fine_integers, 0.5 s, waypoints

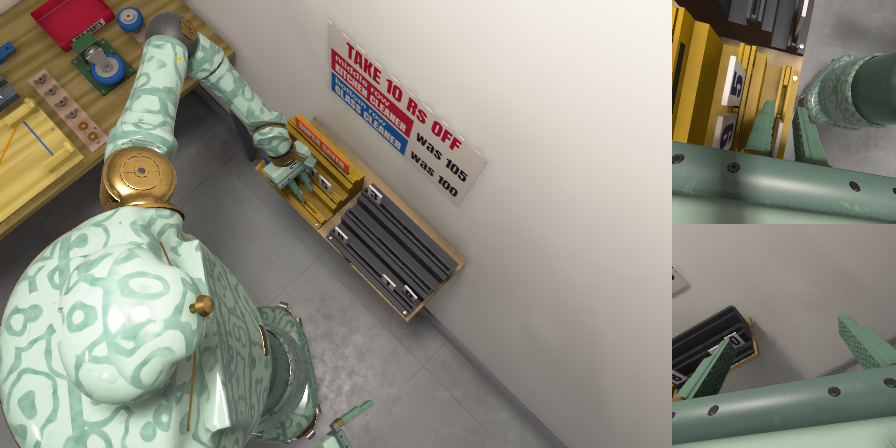R 326 -219 221, 90 32 -29, 28 -94 -18, 110. L 289 361 109, 23 -40 -89, -86 -50 1, 21. Base. Camera 250 -129 1373, 7 29 -95, 97 -23 0
32568,-21867,22055,-22948,-1774,-16486,11000,28858,36088,10906,24628,-14101,5968,2056,0,0,0

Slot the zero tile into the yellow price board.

32610,-21882,22027,-22950,-1772,-16479,11000,39465,19774,11799,24440,-14487,5826,2056,-2,-20,1
